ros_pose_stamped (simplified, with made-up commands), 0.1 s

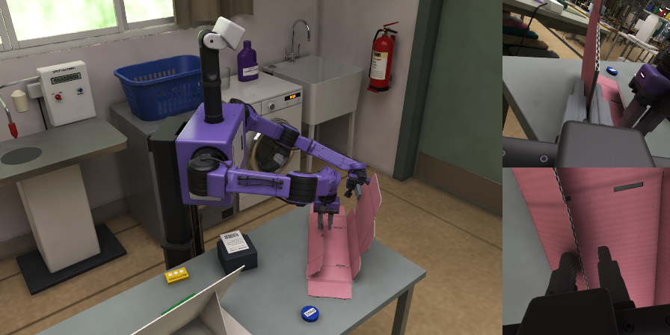R 444 55 857, -2 0 -100, 100 2 -2, 27. L 580 146 942, 2 -100 -1, -97 -2 24, 6. Base. Camera 400 -1347 1889, -15 86 -49, 99 15 -3
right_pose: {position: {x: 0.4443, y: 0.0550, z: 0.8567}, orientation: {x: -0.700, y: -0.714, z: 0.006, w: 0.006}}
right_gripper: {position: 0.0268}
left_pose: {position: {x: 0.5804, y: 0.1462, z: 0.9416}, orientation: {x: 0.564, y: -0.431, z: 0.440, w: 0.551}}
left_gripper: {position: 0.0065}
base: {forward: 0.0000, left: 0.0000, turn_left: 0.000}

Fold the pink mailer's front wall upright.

right_pose: {position: {x: 0.4554, y: 0.0552, z: 0.8415}, orientation: {x: -0.700, y: -0.714, z: 0.003, w: 0.004}}
right_gripper: {position: 0.0260}
left_pose: {position: {x: 0.5802, y: 0.1462, z: 0.9385}, orientation: {x: 0.562, y: -0.430, z: 0.441, w: 0.552}}
left_gripper: {position: 0.0043}
base: {forward: -0.0001, left: 0.0000, turn_left: 0.000}
